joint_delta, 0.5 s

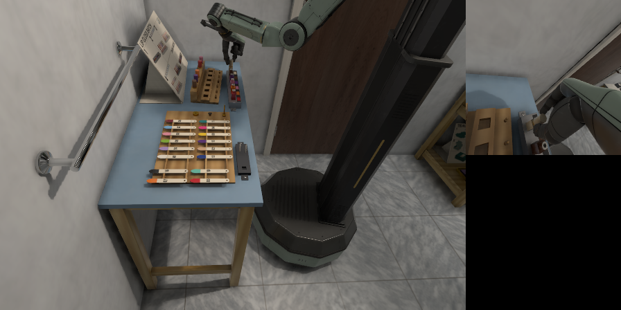R joints 21 23 73 -37 -101 95, 535 -304 862, 0 1 -100, -53 -85 -1, 12, tips 20 34 149, 21 76 150, 8 54 76, -14 52 68. Torso joints 740. Base. Camera 328 937 1415, 9 -71 -69, -98 -18 6

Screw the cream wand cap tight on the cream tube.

R541369688575728076499t500501500i500502500m500497511r500496511 B500500500
